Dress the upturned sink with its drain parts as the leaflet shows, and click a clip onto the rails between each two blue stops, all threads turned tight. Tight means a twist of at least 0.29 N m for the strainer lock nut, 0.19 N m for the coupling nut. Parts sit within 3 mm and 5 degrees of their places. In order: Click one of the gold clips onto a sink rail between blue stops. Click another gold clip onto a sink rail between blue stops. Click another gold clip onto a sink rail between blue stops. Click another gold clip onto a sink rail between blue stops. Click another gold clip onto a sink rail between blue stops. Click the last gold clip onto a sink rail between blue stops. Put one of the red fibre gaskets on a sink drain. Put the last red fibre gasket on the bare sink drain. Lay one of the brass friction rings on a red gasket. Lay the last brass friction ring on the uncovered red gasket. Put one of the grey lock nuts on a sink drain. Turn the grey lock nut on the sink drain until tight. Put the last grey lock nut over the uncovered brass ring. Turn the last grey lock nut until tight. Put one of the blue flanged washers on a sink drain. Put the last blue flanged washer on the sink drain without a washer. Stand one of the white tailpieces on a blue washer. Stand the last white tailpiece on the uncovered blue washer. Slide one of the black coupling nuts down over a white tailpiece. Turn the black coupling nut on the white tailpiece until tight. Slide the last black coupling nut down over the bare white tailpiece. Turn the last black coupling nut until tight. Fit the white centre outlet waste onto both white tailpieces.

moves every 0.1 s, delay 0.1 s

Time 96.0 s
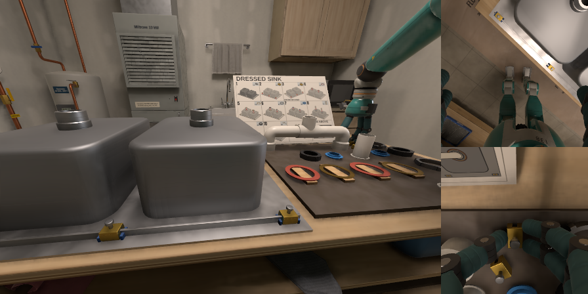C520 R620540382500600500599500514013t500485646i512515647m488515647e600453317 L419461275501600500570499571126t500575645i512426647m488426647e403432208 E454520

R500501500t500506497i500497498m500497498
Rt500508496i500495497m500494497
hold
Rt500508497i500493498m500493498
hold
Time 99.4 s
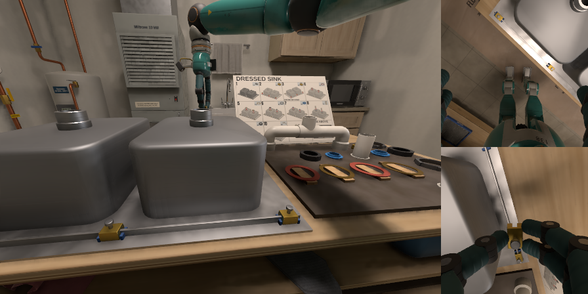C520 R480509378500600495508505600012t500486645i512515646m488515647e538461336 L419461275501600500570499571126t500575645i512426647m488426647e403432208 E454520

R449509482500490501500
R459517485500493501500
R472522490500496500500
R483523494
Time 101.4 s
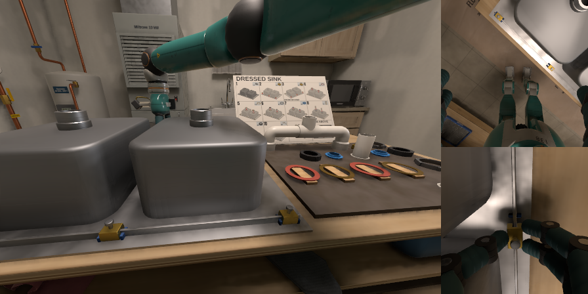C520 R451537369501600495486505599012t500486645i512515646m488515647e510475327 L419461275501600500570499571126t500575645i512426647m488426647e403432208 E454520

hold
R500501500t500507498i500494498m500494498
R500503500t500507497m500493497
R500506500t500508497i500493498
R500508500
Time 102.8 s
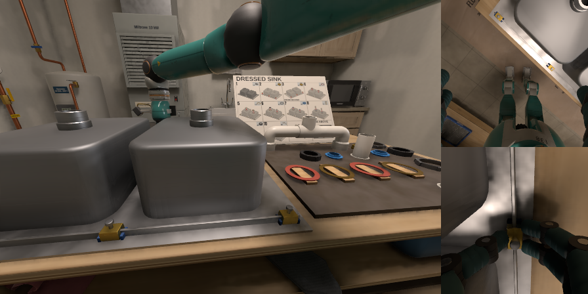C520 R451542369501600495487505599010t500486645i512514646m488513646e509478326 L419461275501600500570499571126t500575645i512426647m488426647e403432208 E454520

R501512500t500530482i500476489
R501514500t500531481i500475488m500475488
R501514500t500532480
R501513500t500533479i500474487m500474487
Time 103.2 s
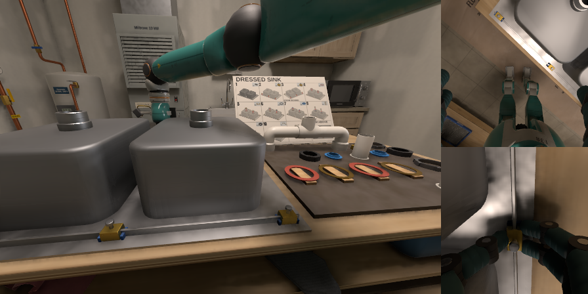C520 R451543369501600496486504599009t500487644i512513645m488513645e509478326 L419461275501600500570499571126t500575645i512426647m488426647e403432208 E454520

R501508500t500534478
R501503500t500535477i500473487m500473487
R501499500i500473486m500473486
R501496500
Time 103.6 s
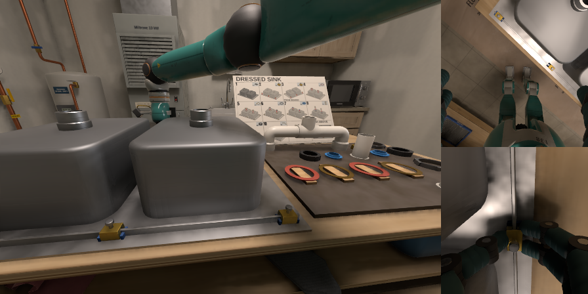C520 R451543369501600495486505599009t500487644i512513645m488512645e509478326 L419461275501600500570499571126t500575645i512426647m488426647e403432208 E454520

hold
hold
hold
R501497500t500534477i500473486m500473486
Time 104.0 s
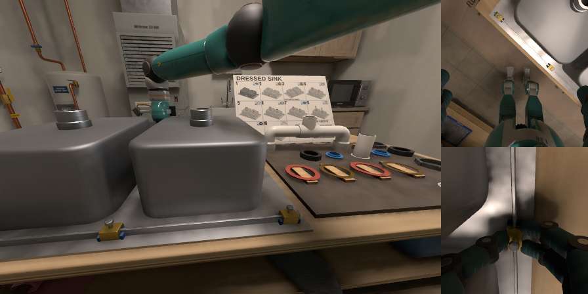C520 R451542368501600495486505599009t500487644i512513645m488513645e510478327 L419461275501600500570499571126t500575645i512426647m488426647e403431208 E454520

Rt500527485i500479491m500479491
R501498500t500510496i500493497m500493497
R501499500t500499500i500501500m500501500
Rt500498500i500502500m500502500
Rt500497500i500503500m500503500
Rt500497499i500504499m500504499
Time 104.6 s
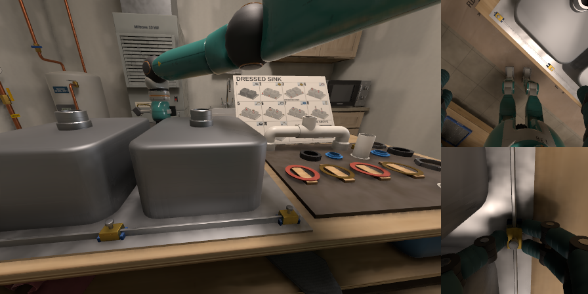C520 R451542368501600495486505599014t500484645i512515646m488515646e510478326 L419461275501600500570499571126t500575645i512426647m488426647e403431208 E454520

Rt500494500i500505500m500506500
hold
R500501500i500503501m500504501
R500499500i500502501
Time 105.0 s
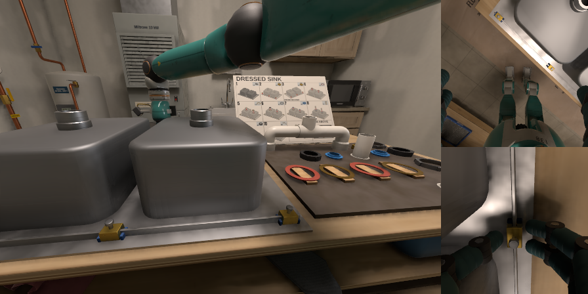C520 R451542368501600495487505599024t500479645i512520646m488520646e510478326 L419461275501600500570499571126t500575645i512426647m488426647e403432208 E454520

R500495500
R500489500
R500483500
R500476500
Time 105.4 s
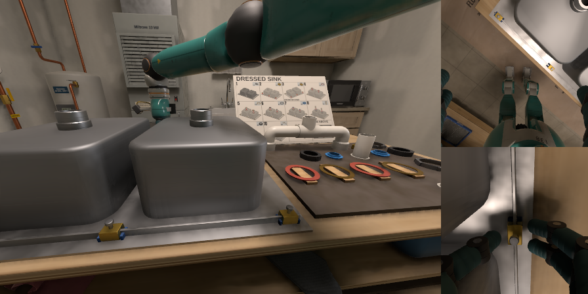C520 R451540368501600495487505599027t500478645i512521647m488521646e510476327 L419461275501600500570499571126t500575645i512426647m488426647e403432208 E454520

R500469500
R501462500
R502457500
R507454500
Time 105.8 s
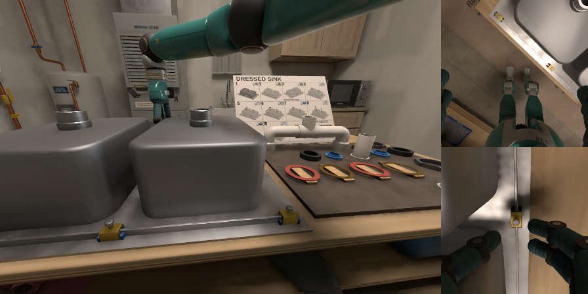C520 R451526368501600495487505599027t500478645i512521647m488521646e511470328 L419461275501600500570499571126t500575645i512426647m488426647e403432208 E454520

R516454501500501499500
R528460502500503499500
R540470501500505500500
R552482501500507500500
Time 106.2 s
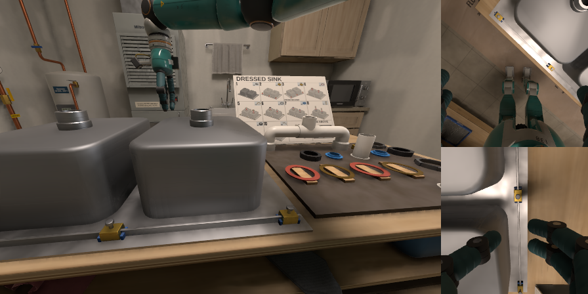C520 R458507369501600495489505599027t500478645i512521647m488521646e519460331 L419461275501600500570499571126t500575645i512426647m488426647e403432208 E454520

R560491502501509500500
R564497501500511499500
R565499501500513499500
R565501501500514499500
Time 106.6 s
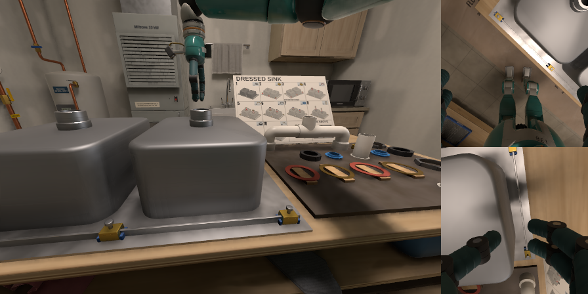C520 R483502369501600496502504600027t500478645i512521647m488521646e547458336 L419461275501600500570499571126t500575645i512426647m488426647e403432208 E454520

R565501501500514500500
R566501502500514499500
R566501502500515499500
R565501502500516500500
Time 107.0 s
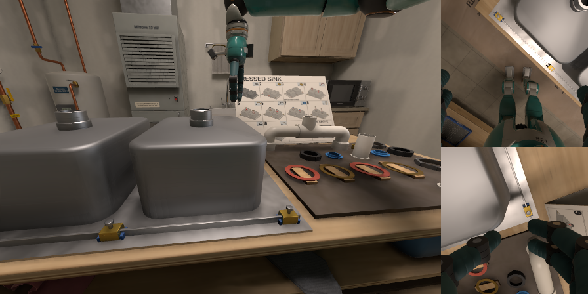C520 R512502369501600497524503597027t500478645i512521647m488521646e574454331 L419461275501600500570499571126t500575645i512426647m488426647e403432208 E454520

R565501502501516500500
R565502501501516499500
R565502501500516499500
R565502502500516500500
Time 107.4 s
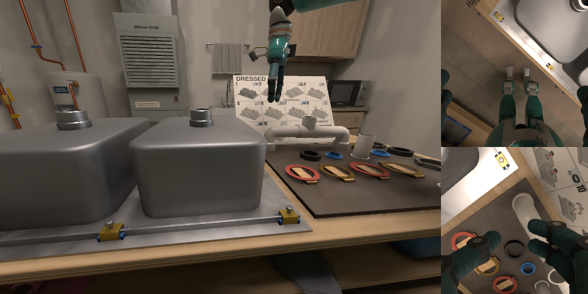C520 R541503370500600498547501588027t500478645i512521647m488521646e594447319 L419461275501600500570499571126t500575645i512426647m488426647e403432208 E454520

R565502502500516500500e524485470
R564504502501515499500
R563507502501514499500
R563512502500513500500
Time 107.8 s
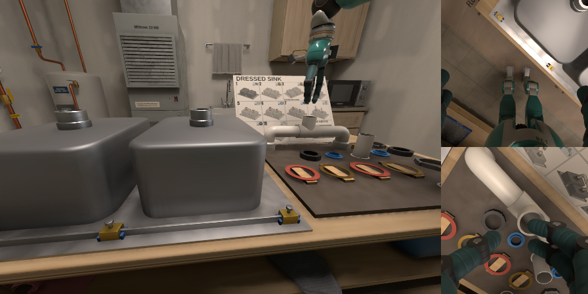C520 R570504370500600499567501574027t500478645i512521647m488521646e605439305 L419461275501600500570499571126t500575645i512426647m488426647e403432208 E454520

R562517502500511500500
R559522502501510500500
R556528502501509500500
R549532502500507500500
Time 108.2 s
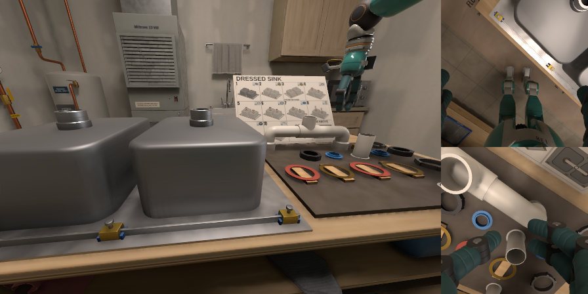C520 R598511370500600500579501561027t500478645i512521647m488521646e609437299 L419461275501600500570499571126t500575645i512426647m488426647e403432208 E454520

R539536501500504499500
R527536501500503499500
R515533501
R506526500
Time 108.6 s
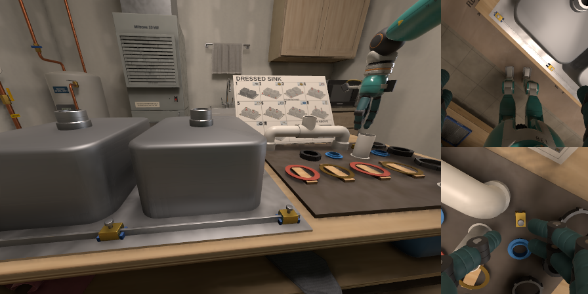C520 R615526371500600499584501555027t500478645i512521647m488521646e608440302 L419461275501600500570499571126t500575645i512426647m488426647e403432208 E454520

R502517499
R500509499
R500504500
R500501500
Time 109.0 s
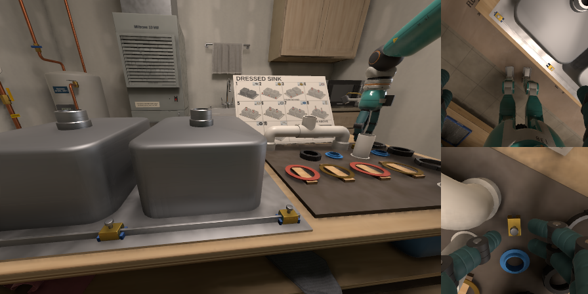C520 R617534371500600500584500555027t500478645i512521647m488521646e607442305 L419461275501600500570499571126t500575645i512426647m488426647e403432208 E454520

hold
hold
R500503500
R500507500500501500500
R500511500
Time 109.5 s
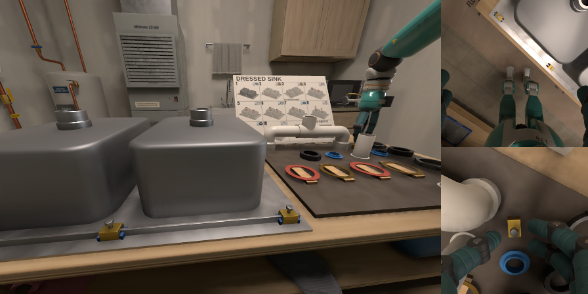C520 R617535371500600500584500555027t500478645i512521647m488521646e607442305 L419461275501600500570499571126t500575645i512426647m488426647e403432208 E454520

R499513500501501501500
R499511500
R500507500
R500503500
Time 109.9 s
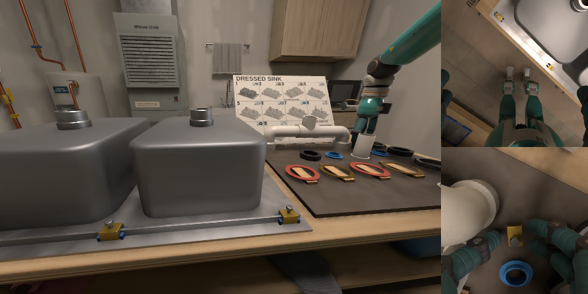C520 R617540371500600500585500553027t500478645i512521647m488521646e606444307 L419461275501600500570499571126t500575645i512426647m488426647e403432208 E454520

hold
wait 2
R501501500t500504500i500496500m500497500
Ri500495500m500491500
Rt500504500i500495500m500494500
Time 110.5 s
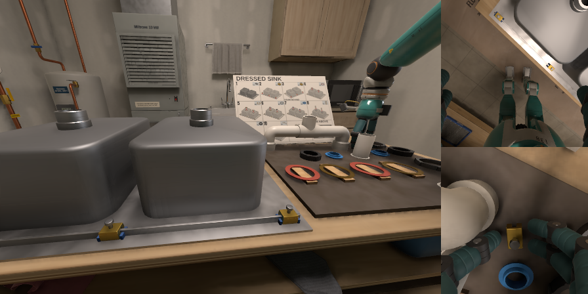C520 R617541371499600501585500553026t500478645i512521647m488521646e606444307 L419461275501600500570499571126t500575645i512426647m488426647e403432208 E454520

Rt500504500i500495500m500496500
Rt500504500i500495500m500496500
Rt500504500
Rt500501500i500499500m500499500
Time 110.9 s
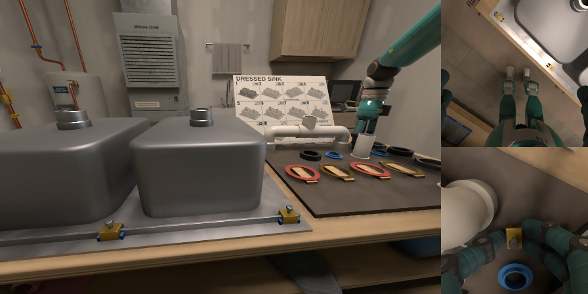C520 R617541371500600501585500553015t500483645i512515647m488515646e606444307 L419461275501600500570499571126t500575645i512426647m488426647e403432208 E454520

Rt500504498i500497498m500498498
Rt500507497i500495498m500495498
Rt500508497i500494498
Ri500494498m500494498
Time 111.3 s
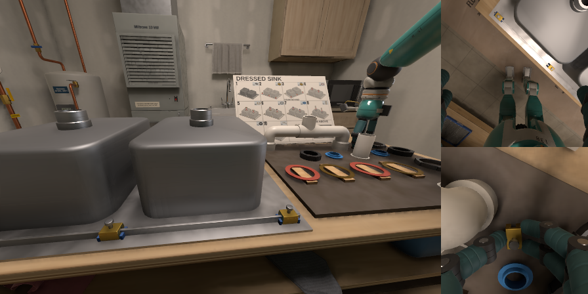C520 R617541371500600501585500553012t500484645i512514646m488514646e606444307 L419461275501600500570499571126t500575645i512426647m488426647e403432208 E454520

hold
hold
R500497500
R500494500t500506498i500495498
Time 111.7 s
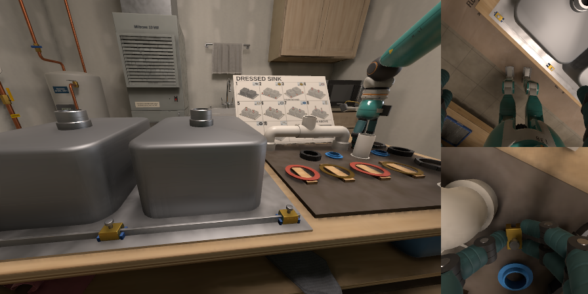C520 R617541371500600500585500553012t500485645i512514646m488514646e606444307 L419461275501600500570499571126t500575645i512426647m488426647e403432208 E454520

R498488500t500505498m500495498e505498493
R495481500i500496499m500496499
R489472499500499500500
R482465498
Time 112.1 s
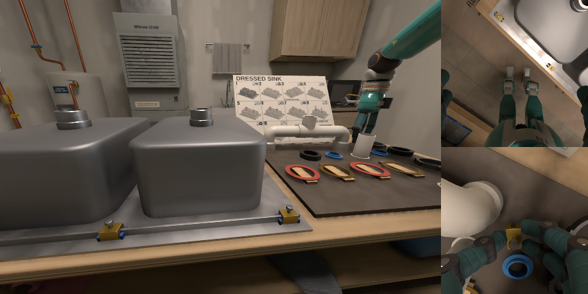C520 R616534371499600501584500554012t500485645i512514646m488514646e607443305 L419461275501600500570499571126t500575645i512426647m488426647e403432208 E454520

R472462498500497499500t500504499
R463463498500495500500
R454467498499493500500
R448472498499491500500
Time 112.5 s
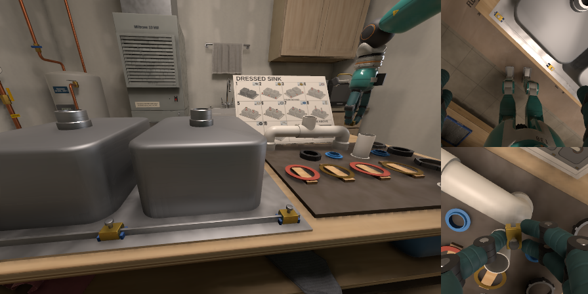C520 R602518370500600501581500558012t500484645i512514647m488514646e609438299 L419461275501600500570499571126t500575645i512426647m488426647e403432208 E454520

R443479498500490500500t500505498
R441484497500489500500
R440488497500487500500
R439492497500486501500
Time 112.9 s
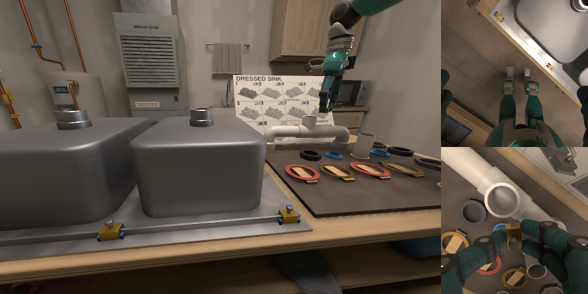C520 R577509369501600500571499571012t500484645i512514647m488514646e607437301 L419461275501600500570499571126t500575645i512426647m488426647e403432208 E454520

R439494497500486501500
R439495497499486500500
R439496497500485500500
R438496497500484500500
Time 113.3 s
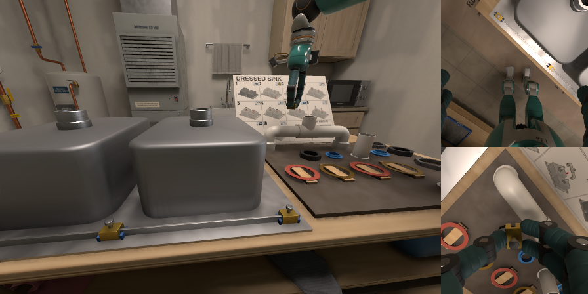C520 R549506368500600500554500584012t500484645i512514647m488514646e601442312 L419461275501600500570499571126t500575645i512426647m488426647e403432208 E454520

R438495497500484500500
R439496498500485501500e462514528 Le500500499
R439496498500485501500
R438495497500485500500
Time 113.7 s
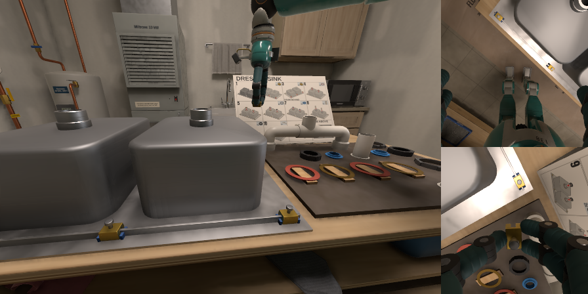C520 R522505367500600500532500595012t500484645i512514647m488514646e586450325 L419461275501600500570499571126t500575645i512426647m488426647e403432208 E454520

R438496497500486500500
R438496497500486500500
R439496497500487500500
R439496497500488501500
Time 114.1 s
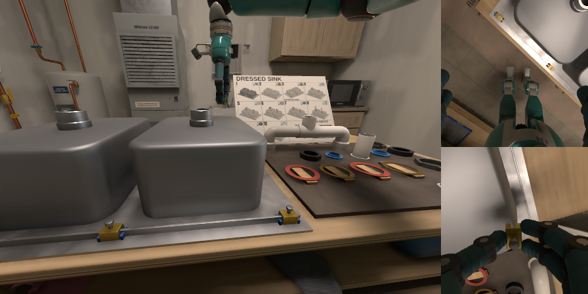C520 R494503366501600500510500599012t500484645i512514647m488514646e564456334 L419461275501600500570499571126t500575645i512426647m488426647e403432208 E454520

R440496497500489501500
R442497497501491500500
R449498497501493500500
R459498498500495500500
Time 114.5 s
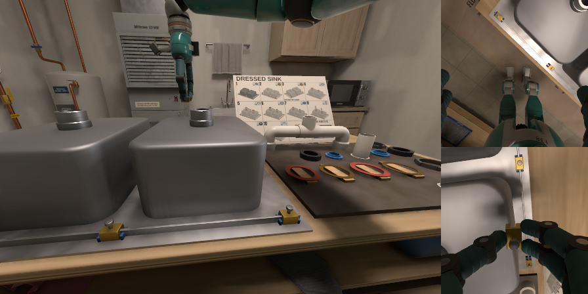C520 R469501365501600500495500600012t500484645i512514647m488514646e538458335 L419461275501600500570499571126t500575645i512426647m488426647e403432208 E454520

R472498499500497501500
R483500499
R493500500
R498500500
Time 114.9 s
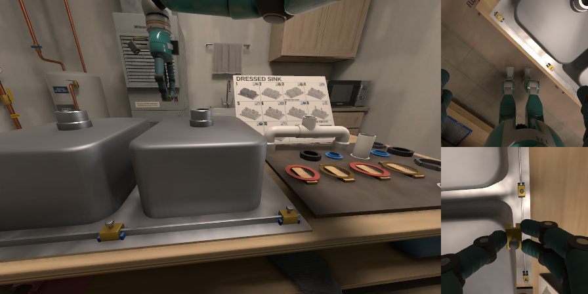C520 R457501365500600500491500600012t500484645i512514647m488514646e523457332 L419461275501600500570499571126t500575645i512426647m488426647e403432208 E454520

hold
hold
hold
B502503500
B506508500
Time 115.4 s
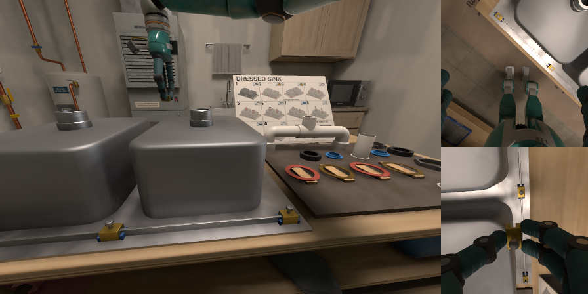C520 R457501365500600500491500600012t500484645i512514647m488514646e523457332 L419461275501600500570499571126t500575645i512426647m488426647e403432208 E454520

B511513500
B516518500
B520523500
B523527500
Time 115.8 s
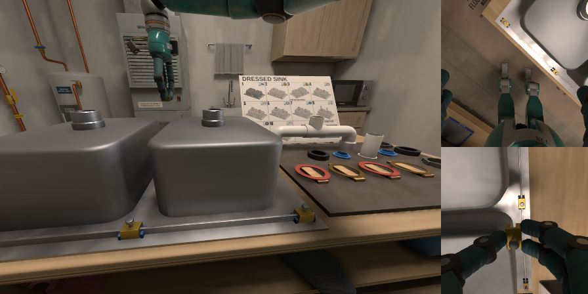C520 R457501365500600500491500600012t500484645i512514647m488514646e524457332 L419461275501600500570499571126t500575645i512426647m488426647e405432208 E454520

B525531500
B527533500
B528535500
B529536500
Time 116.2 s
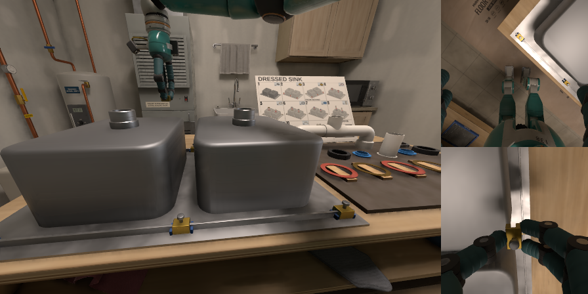C520 R457501365500600500491500600012t500484645i512514647m488514646e525457332 L419461275501600500570499571126t500575645i512426647m488426647e406432208 E454520

B530535500
B529534500
B527533500
B525531500
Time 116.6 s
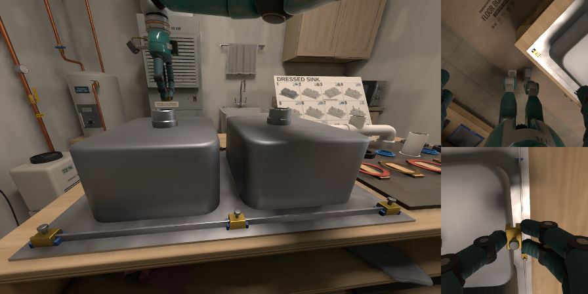C520 R457501365500600500491500600012t500484645i512514647m488514646e525457332 L419461275501600500570499571126t500575645i512426647m488426647e406432208 E454520

B523527500
B520523500
B516519500
B511514500
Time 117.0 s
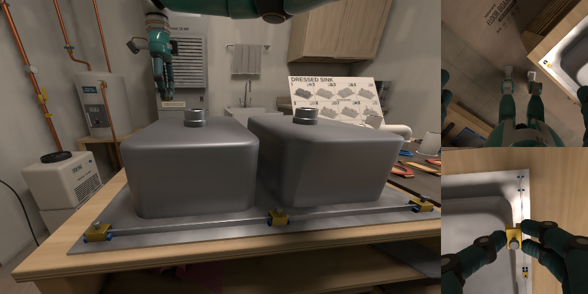C520 R457501365500600500491500600012t500484645i512514647m488514646e524457332 L419461275501600500570499571126t500575645i512426647m488426647e405432208 E454520

B507509500
hold
hold
hold
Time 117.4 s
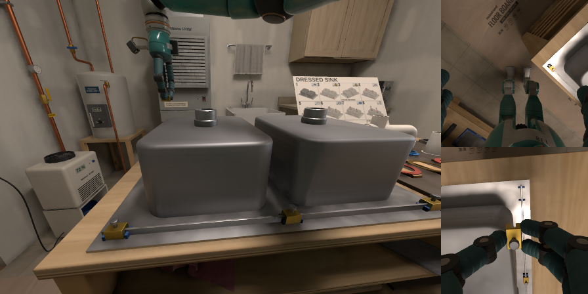C520 R457501365500600500491500600012t500484645i512514647m488514646e523457332 L419461275501600500570499571126t500575645i512426647m488426647e403432208 E454520

R499506502 B500500500
R495513504
R493523507
R493530509
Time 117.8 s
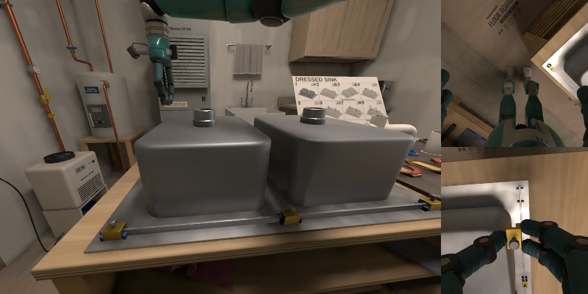C520 R456505366500600500491500600012t500484645i512514647m488514646e522458332 L419461275501600500570499571126t500575645i512426647m488426647e403432208 E454520

R494533509
R494532507
R496524504
R498514502
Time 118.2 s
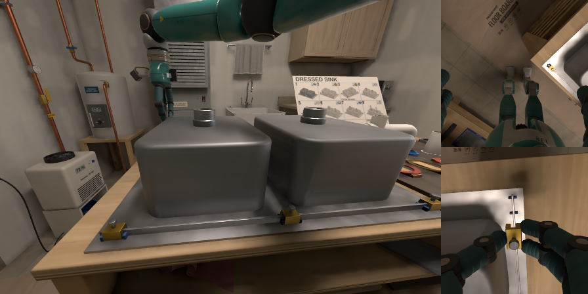C520 R454518369500600500491500600012t500484645i512514647m488514646e517465330 L419461275501600500570499571126t500575645i512426647m488426647e403432208 E454520

R500506501
R500502500
hold
hold
hold
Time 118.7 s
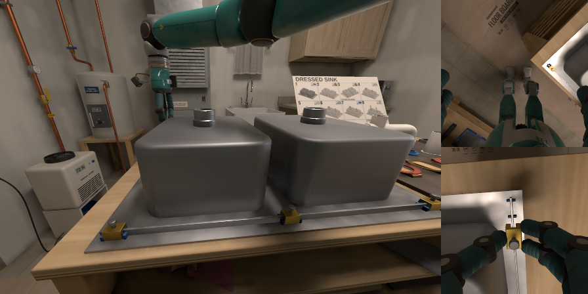C520 R453521370500600500491500600012t500484645i512514647m488514646e516467330 L419461275501600500570499571126t500575645i512426647m488426647e403432208 E454520

hold
R499504499
R498510499500499500500
R498519498
R497525498500499501500
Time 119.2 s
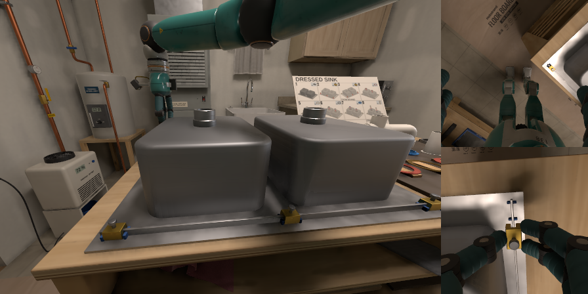C520 R453524370500600500490500600012t500484645i512514647m488514646e516468330 L419461275501600500570499571126t500575645i512426647m488426647e403432208 E454520

R498527498
R499525499500499500500
R499518499
R500512500
